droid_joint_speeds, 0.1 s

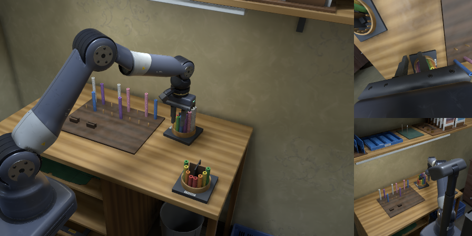R joints 30 50 57 0 73 -25, 557 -283 144, -1 0 -100, 8 100 0, 28. Torso joints 484. Base. Camera -399 -630 831, 78 29 -55, 38 -93 5

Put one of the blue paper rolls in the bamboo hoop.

[-0.38, 0.18, -0.37, 0.00, 0.16, 0.50, 0.75, 0.000, 0.000, 0.000, 0.00]
